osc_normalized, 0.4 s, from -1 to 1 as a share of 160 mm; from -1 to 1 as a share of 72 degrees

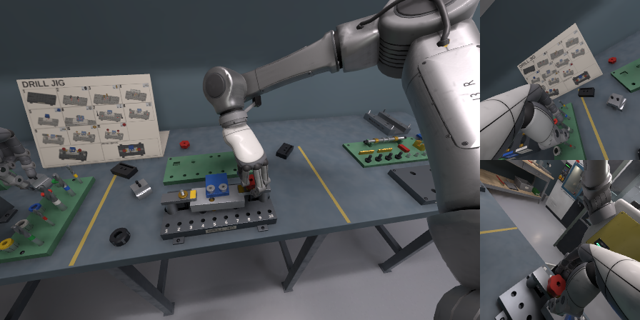R 448 -89 115, -1 2 -100, -95 -32 1, 47, tips 13 19 134, 26 82 135, 6 82 135, -11 43 71. L 462 380 192, 0 0 -100, -97 -23 0, 6, tips 16 -34 134, 17 -67 135, 7 -47 80, -11 -43 71. Base. Head -9 41. Camera 138 -11 465, 74 -12 -66, -16 -99 0

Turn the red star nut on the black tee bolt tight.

[0.001, -0.012, 0.001, 0.001, -0.007, 0.686, 0.09, 0.000, 0.000, 0.000, 0.000, 0.000, 0.000, 0.000, 0.000, 0.000, 0.000, 0.000, 0.000, 0.000, 0.000, 0.000, 0.000, 0.000, 0.000, 0.88, 0.000, 0.000, 0.000, 0.000, 0.000, 0.000, 0.000, 0.000, 0.000, 0.000, 0.000, 0.000, 0.000, 0.000, 0.000, 0.000, 0.000]
